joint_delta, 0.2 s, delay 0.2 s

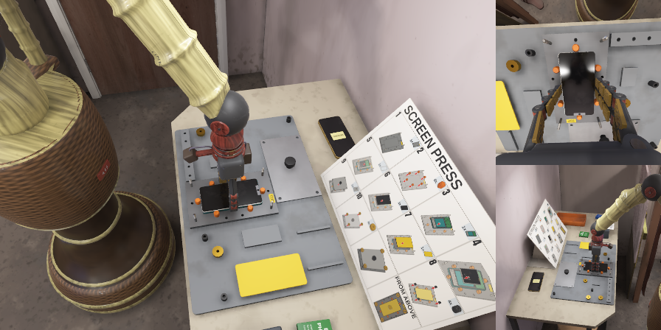R joints 3 21 33 92 0 33 -28, 584 -24 47, 0 0 -100, -42 91 0, 74. Torso joints 231. Base. Camera 716 -440 779, -12 56 -82, 97 24 2

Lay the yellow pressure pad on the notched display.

R500501500500500500500512 B500500500
